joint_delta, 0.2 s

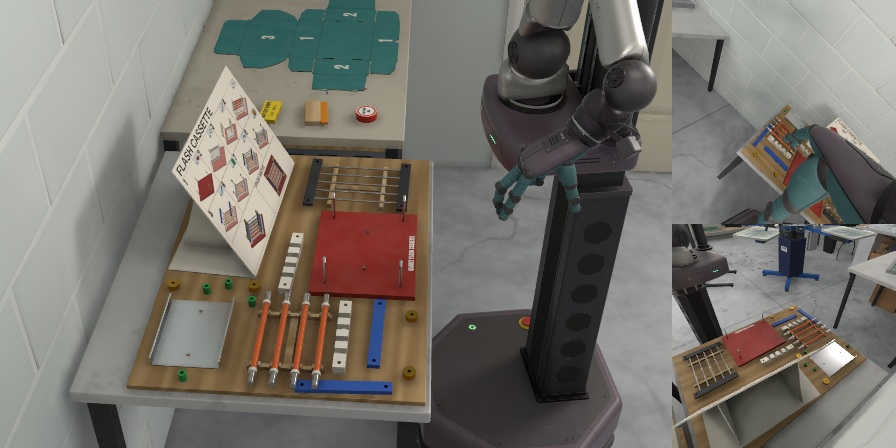R joints -98 21 -11 94 -36 68 103, 174 458 424, 0 0 -100, 100 0 0, 96, tips 15 -12 123, 23 106 124, 6 106 125, -10 40 66, -21 39 60. Torso joints 797. Base. Camera 585 1593 1345, -6 -77 -63, -100 9 -1

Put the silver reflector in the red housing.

R500500500499501501499500t500500500i500500500m500500500r500500500l500500500 B526544500
